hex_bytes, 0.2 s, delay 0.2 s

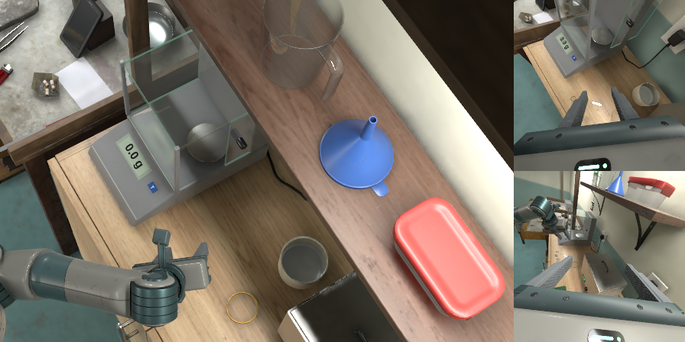R 282 1320 50, -5 38 93, 98 -14 11, 128. L 2 1540 455, 18 82 54, 96 -27 8, 57. Camera 1720, 8 92 37, 100 -9 0

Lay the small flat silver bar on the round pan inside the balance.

7FD8047FE80080080000072380490E95E7666D59FF
